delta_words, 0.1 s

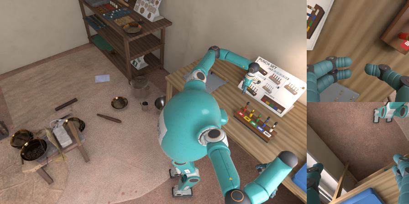R 572 1068 411, 0 100 0, -7 0 100, 126, tips 0 -75 146, 12 74 147, -12 74 147. L 693 1152 1135, 3 100 5, -40 6 -92, 21, tips 0 20 129, 12 -18 131, -12 -18 131. Base. Camera 1306, 0 75 66, 100 0 0

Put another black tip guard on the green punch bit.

R right 0 tipaway 0 L left 18 down 6 away 49 cw 1 open 1t500500500i500500500m500500500
